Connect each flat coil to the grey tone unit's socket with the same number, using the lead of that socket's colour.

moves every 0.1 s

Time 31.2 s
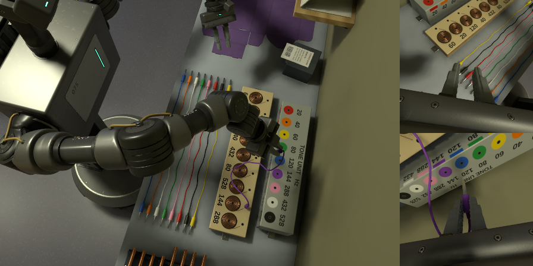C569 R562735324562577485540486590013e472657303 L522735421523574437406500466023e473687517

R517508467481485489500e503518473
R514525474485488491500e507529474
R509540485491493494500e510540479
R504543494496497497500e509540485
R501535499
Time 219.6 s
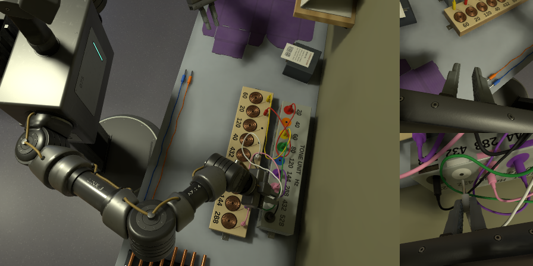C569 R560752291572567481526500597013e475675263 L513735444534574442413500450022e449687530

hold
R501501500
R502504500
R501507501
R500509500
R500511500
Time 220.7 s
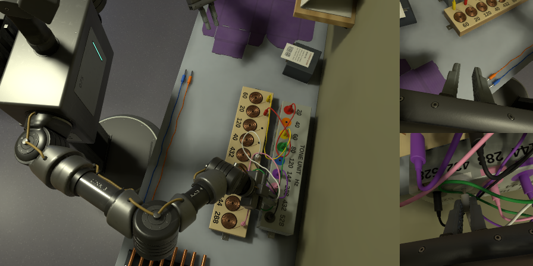C569 R561760291572566480526500596012e476681263 L513734444534574442413500450022e449687530

hold
hold
R501513500
R501520500501499502500
R501520500
hold
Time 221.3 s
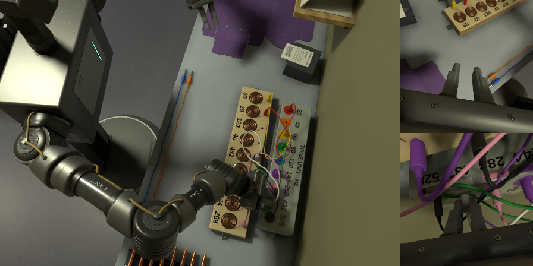C569 R561762291573566480526500597013e476683263 L512734444534574442413500450022e449687530

hold
R501507500
R501501500501500502500
R501500500
hold
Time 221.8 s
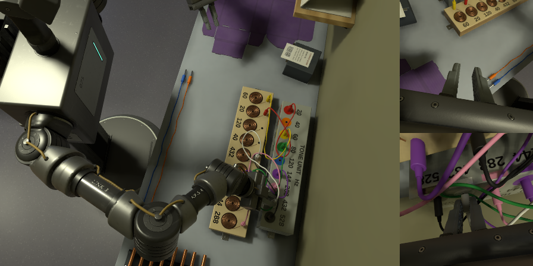C569 R561762291572567481526500597012e476682263 L513735444534574442413500450022e449687530

hold
hold
hold
R500495501
R500491501
R500494501
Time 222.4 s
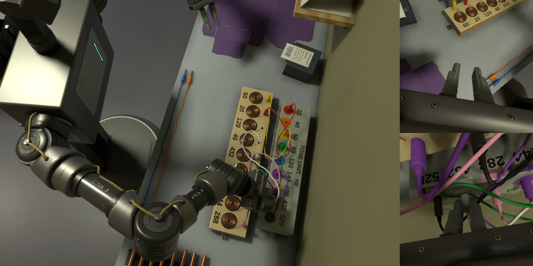C569 R561762291571567481526500597013e476682263 L513735443534574442413500450022e449687530

R500497501
R500498501
hold
hold
R500494500
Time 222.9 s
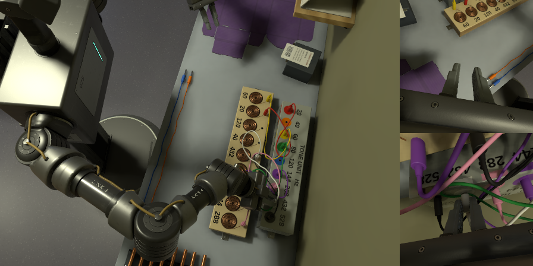C569 R561762291571567481526500597012e476682263 L513734443534574442413500450022e449687530

R500491500
R500494500e500493502
R500498501e501496503
Re501501501
hold
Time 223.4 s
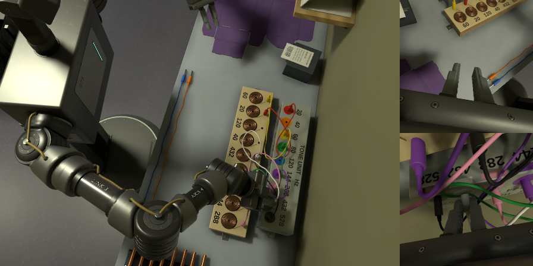C569 R561762291571567481526500597012e476681263 L513734444534574442413500450022e449687530

R500499500
hold
hold
R500493500
R500490500
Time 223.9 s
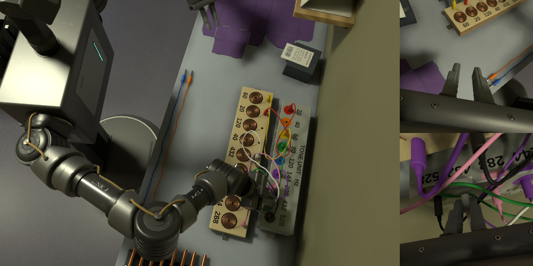C569 R561762291571568481526500597013e476681263 L513735444534574442413500450022e449687530

R500493501
R500498501
R500499501
hold
hold
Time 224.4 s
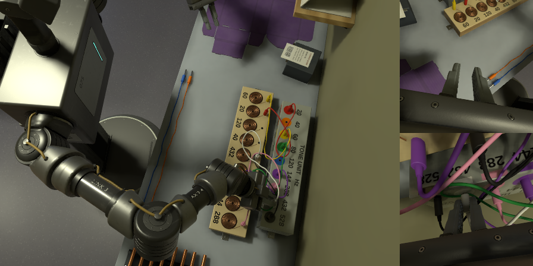C569 R561762291571567481526500597012e476682263 L513734444534574442413500450022e449687530

R500499500500500499510
hold
hold
hold
R499502500
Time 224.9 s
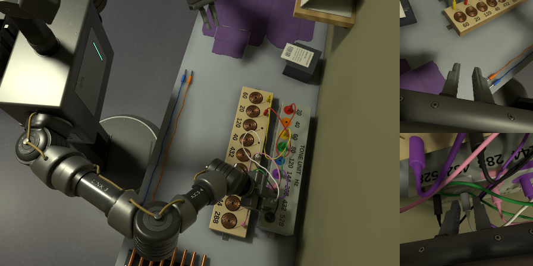C569 R561761291572567481526500597022e476682263 L513735444534574442413500450022e449687530

R498503501
R497505501
R498507501
R501507499
R506505498
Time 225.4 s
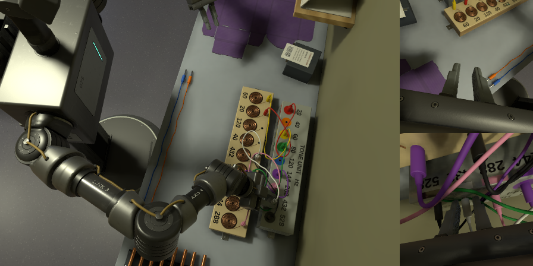C569 R561764291572567481526499597023e476683263 L513735444534574442413500450022e449687530

R510502497
R511499497500500500497
R509495498500499500490
R505491499500500500490
R500489500
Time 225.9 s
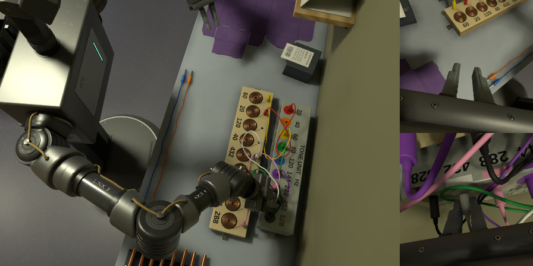C569 R564763290572567481526500597014e477683264 L513735444534574442413500450022e449687530

R493492502500500500508
R487496504e497494497
R488499504e499496499
hold
hold
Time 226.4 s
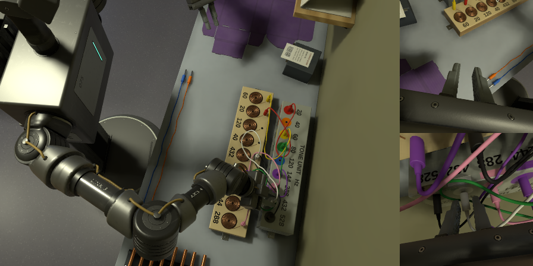C569 R561761291572567481526500597022e476681263 L513734444534574442413500450022e449687530

hold
hold
hold
hold
hold
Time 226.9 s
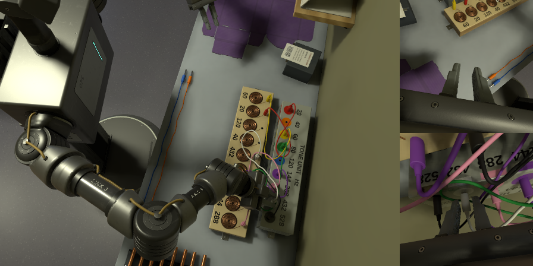C569 R561761291572567481526500597022e476681263 L513735444534574442413500450022e449687530

R500501499
hold
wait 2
R499500500
hold
R499500500500500499500
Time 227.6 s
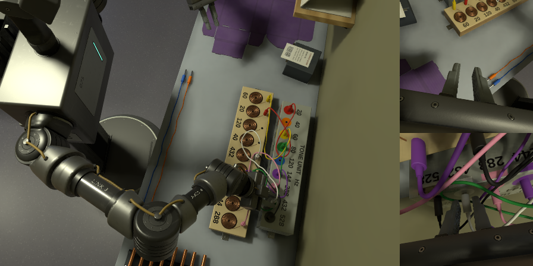C569 R561762291572567481526500597022e476681263 L513735444534574442413500450022e449687530

hold
hold
hold
R500500500500500500478
hold
hold
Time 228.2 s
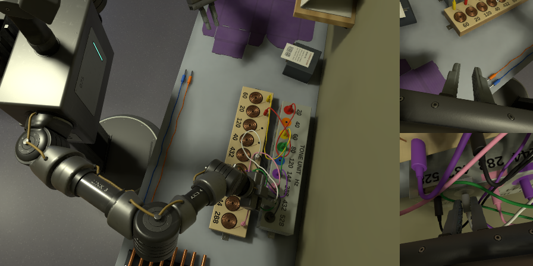C569 R560762291572566481526499597013e476682262 L513735444534574442413500450022e449687530

hold
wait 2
R500508499500500501500
R500514499
R500516499
hold
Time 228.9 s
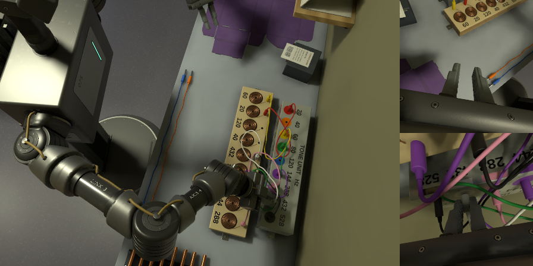C569 R560763291573565481526499597013e476683263 L512734444534574442413500450022e449687530

hold
hold
hold
R500514500
R500516500
hold
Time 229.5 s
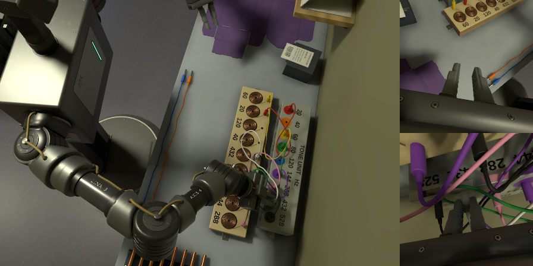C569 R560763291574565480526500597013e476683263 L512734444534574442413500450022e449687530

R500515500
R500507500 L503501499
R499500500
R499498500
R499498500500500501500
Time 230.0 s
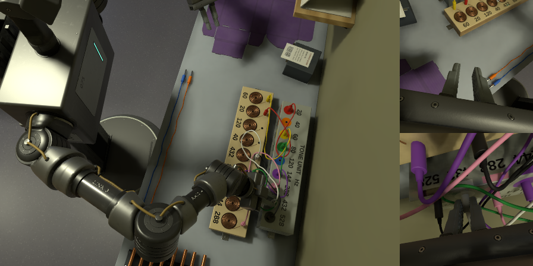C569 R561763291572567481525500597013e476683262 L513735444534574442413500450022e448688530

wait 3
R499499500500500500510
hold
R499500500
R497498500
R490488502
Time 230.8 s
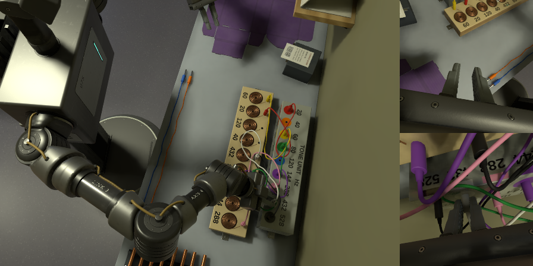C569 R560763291572567481526500597013e476683262 L513735444534574442413500450022e448687530

R481473505e492478496
R474453507e488466495
R474445506501501500500e486462496
R477447504506506502500e484462497
R477453502512511505500
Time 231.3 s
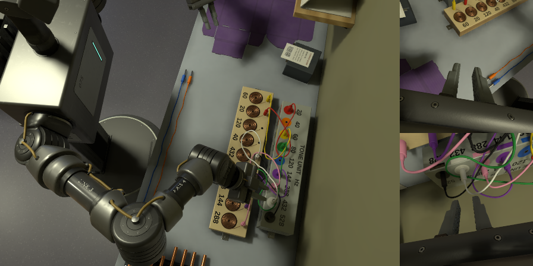C569 R550743294572567481528497596023e470668260 L513734444534574442413500450022e448687530

R476464500517516507500
R475475500520518507500
R475485500521519507500
R477490500521519507500
R479493500521519507500
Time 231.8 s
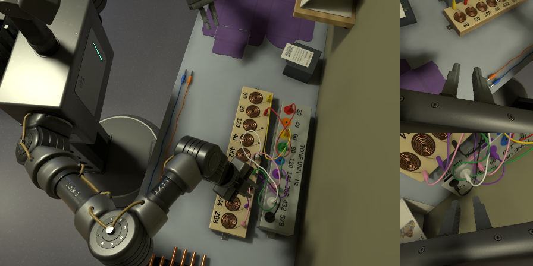C569 R537730294557581488558470575023e463660256 L513734444534574442413500450022e449688530

R479494501521519507500
R478495501521519508500
R478496501521518507500e485501484
R478498501521518507500e483503482
R479499501521518507500e483507481
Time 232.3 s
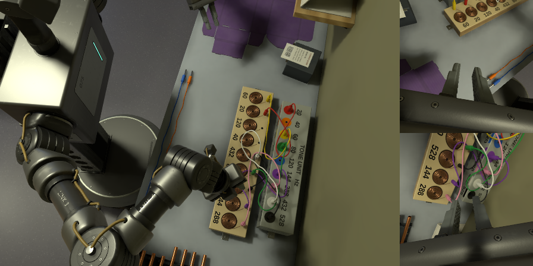C569 R526728295545589503582457538023e456660249 L513734444534574442413500450022e449687530

R479500502522518507500e483510482
R480501503521518507500
R480502502521518507500
R480503502521518507500
R480503502521518507500
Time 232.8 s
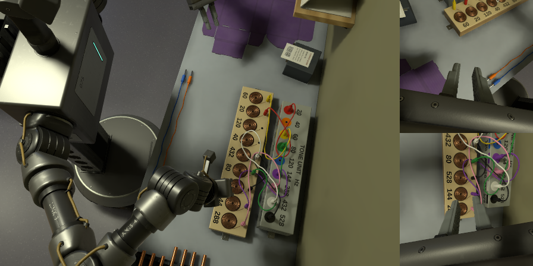C569 R516729296539589523592461494023e446667239 L513735444534574442413500450022e449688530

R480504502521518507500
R480505502521518507500
R480506502521519507500
R480507502521519507500
R480507502521518507500
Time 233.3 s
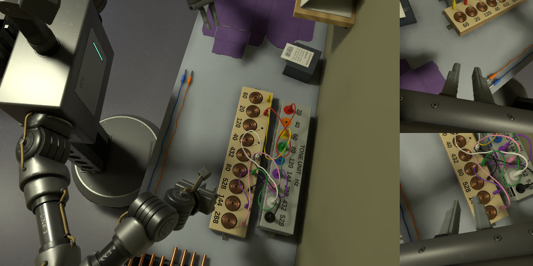C569 R507732297539583540588479457023e434677229 L513734444534574442413500450022e449687530

R480508501521518507500
R482508501520517506500
R488505501513511504500
hold
hold
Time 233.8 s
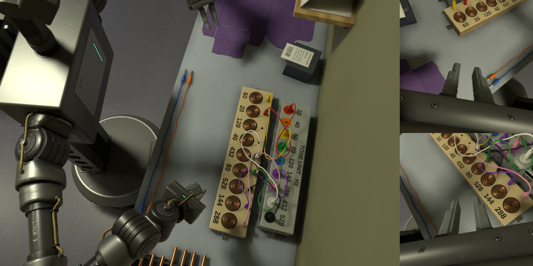C569 R500734297543574551576500435023e422686223 L513734444534574442413500450022e449687530

R501501501500500500500
hold
hold
R497506525499497500500e518492507
R494512552498494501500e539487515
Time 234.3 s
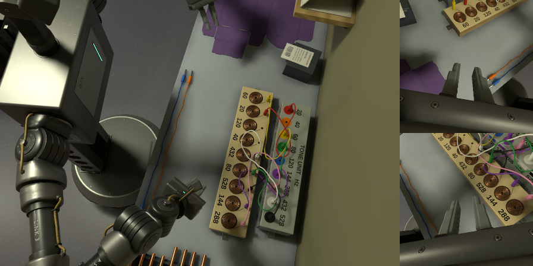C569 R500736303542575552578500437023e424685224 L513734443534574442413500450022e449688530

R493515569497492502500e555485522
R493515569497492502500e560486530
R492515567497492502500
R491515566497492501500
R492515566497492501500
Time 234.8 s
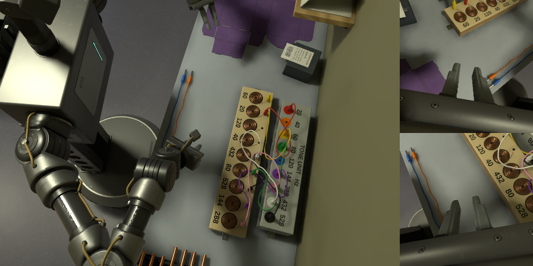C569 R496744337532579552586499449023e454679240 L513734444534574442413500450022e449687530

R493515567497493502500e560491560
R493515567497493502500e555492566
R492515567497493501500e549495569
R491515566497492501500
R492515566497492501500
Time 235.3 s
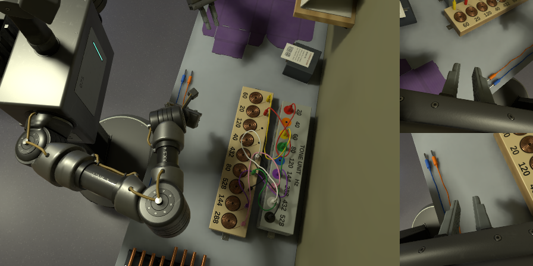C569 R493752371523583551592499460023e481676273 L513735444534574442413500450022e449687530

R492515566497492502500
R492515566497493502500e521504575
R494517566497493501500e515506574
R495521565497493501500
R499529561498495501500
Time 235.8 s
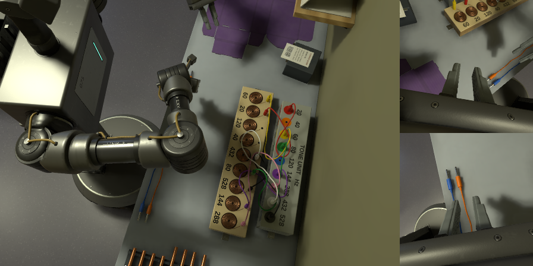C569 R490760401515586549596500471023e491680310 L513735444534574442413500450022e449688530

R502533553499497501500
R503524533500498500500
hold
hold
hold
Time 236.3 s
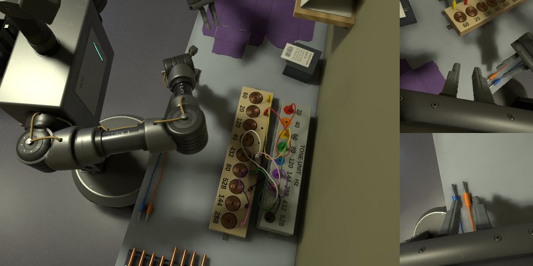C569 R490769416513587548597500474023e492688325 L513734444534574442413500450022e449688530

hold
hold
R501511503506500498500
R501522506513500497500e504536480
R500527505514501497500
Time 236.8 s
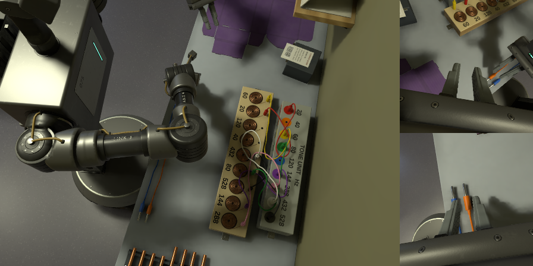C569 R491774417515581557597500474023e493695321 L513735444534574442413500450022e448688530

R501523504512501497500
R500518503508500498500
R500515502
R500512501
R500511500501500499500
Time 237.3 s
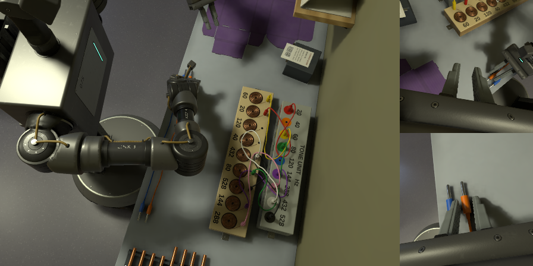C569 R491783418517575564596500474023e493709316 L513734444534574442413500450022e449688530

R500507499
R500503499500500500500
hold
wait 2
R500502499499500500477
hold
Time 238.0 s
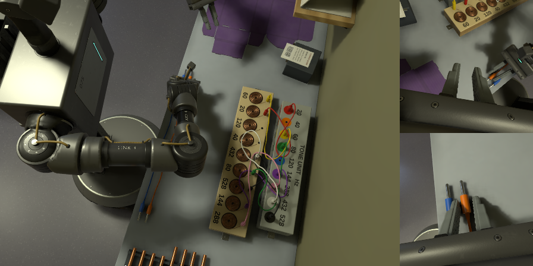C569 R491783418518574565596500474023e492710315 L513735444534574442413500450022e449688530

hold
hold
hold
hold
R501492499
R503474498498499499500e503473501
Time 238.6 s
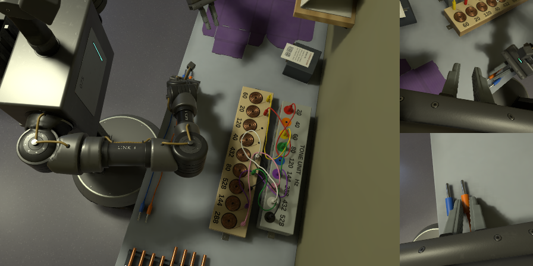C569 R491783418518574565597500474013e492710315 L513734444534574442413500450022e449688530

R508459492495496497500e503453501
R514455482489491494500e501439500
R522459473484487491500e497437499
R527467467481485490500e494441500 Le500498499
R530473465480484489500e491446503
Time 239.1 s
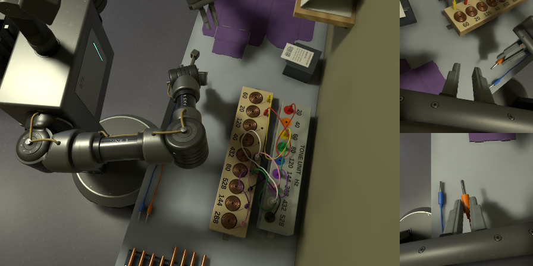C569 R499764409517584552599485491013e492683315 L513735444534574442413500450022e448688530

R531475464479483488500
R531478464478483488500
R531478464478483488500
R531479464479483488500
R531479464479483487500
